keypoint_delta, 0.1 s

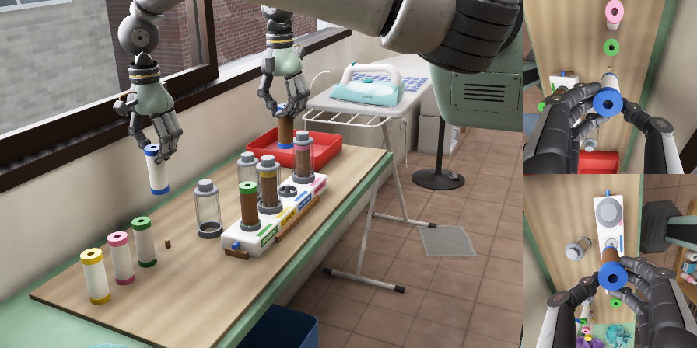R 29 342 1157, -1 100 0, 87 1 -49, 26, tips 0 -18 143, 23 22 146, 0 25 147, -23 3 140. L -237 367 1004, 0 100 0, -88 0 48, 25, tips 0 19 143, 23 -21 146, 0 -24 147, -23 -6 141. Base. Camera 1424, -2 39 92, 100 6 0

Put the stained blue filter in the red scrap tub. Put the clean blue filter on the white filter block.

R503467544513500492487499507t500529485i500478492m500473490r500500500 L525453516514501492488500506t500471485i500522492m500526491r500503499 B500500500
